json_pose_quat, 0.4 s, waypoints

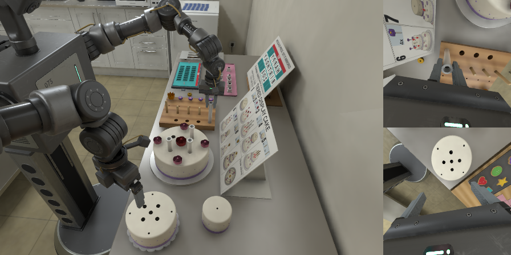R 432 -282 1044, 0 0 -100, 91 -42 0, 110. L 606 294 938, 0 0 -100, -100 0 0, 24. Base. Camera 670 -595 1579, -13 74 -66, 98 17 0
{"right": {"position": [0.432, -0.282, 1.044], "rotation": [0.000, -0.844, -0.537, 0.000], "gripper": 0.110}, "left": {"position": [0.606, 0.294, 0.938], "rotation": [0.001, 0.708, -0.707, 0.000], "gripper": 0.024}, "base": [0.000, 0.000, 0.000]}

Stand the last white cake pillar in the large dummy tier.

{"right": {"rotation": [0.001, -0.842, -0.539, 0.000]}, "left": {"position": [0.605, 0.294, 0.959], "gripper": 0.021}, "base": [0.000, 0.000, 0.001]}
